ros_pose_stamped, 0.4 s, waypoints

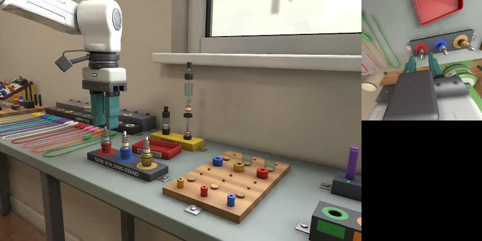R 647 461 93, 0 1 -100, 7 -100 -1, 35. Base. Camera 277 -80 246, 74 63 -23, 65 -76 2
pose: {position: {x: 0.6471, y: 0.4613, z: 0.0929}, orientation: {x: -0.999, y: -0.036, z: 0.002, w: 0.003}}
gripper: {position: 0.0353}
base: {forward: 0.0000, left: 0.0000, turn_left: 0.000}

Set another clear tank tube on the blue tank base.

pose: {position: {x: 0.6817, y: 0.4034, z: 0.1254}, orientation: {x: -0.999, y: -0.036, z: 0.002, w: 0.002}}
base: {forward: 0.0001, left: -0.0002, turn_left: 0.000}
